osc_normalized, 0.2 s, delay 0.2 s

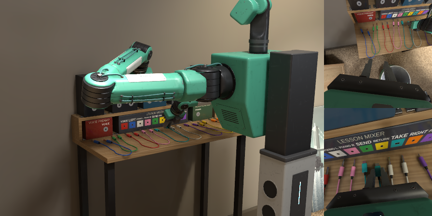R 706 -29 31, 64 -1 -77, 0 -100 1, 17. L 435 323 284, 43 -16 -89, -35 -94 0, 34. Base. Camera -1108 1249 632, 80 -55 -22, -56 -83 1

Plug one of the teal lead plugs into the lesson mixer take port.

[0.005, -0.210, -0.051, 0.000, 0.000, 0.000, 1.00, -0.001, 0.002, 0.000, 0.000, 0.000, 0.000, 0.39, 0.000, 0.000, 0.000]
